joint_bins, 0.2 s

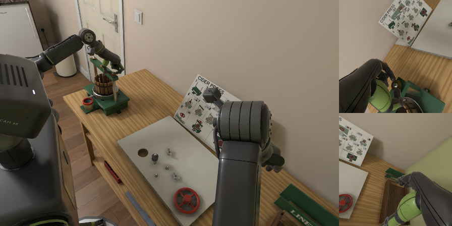R joints 126 46 -83 92 -91 97 -134, 487 -219 463, 0 0 -100, 100 0 0, 96, tips 15 -12 123, 21 106 124, 4 106 125, -13 107 122, -28 104 102. L joints 118 101 -95 91 99 -78 -23, 365 571 253, 0 0 -100, -97 22 0, 10, tips 17 -29 107, 18 -64 108, 7 -45 63, -10 -43 56, -22 -42 51. Torso joints 403. Base. Camera 172 -366 856, 39 63 -67, 90 -42 12

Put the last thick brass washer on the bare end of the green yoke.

128 128 128 128 128 128 128 255 128 128 128 128 128 128 128 128 128 128 128 128 128 128 128 127 130 126 130 128 131 127 0 127 127 127 127 127 129 128 128 128 128 128 128 128 128 128 128 128 128 128
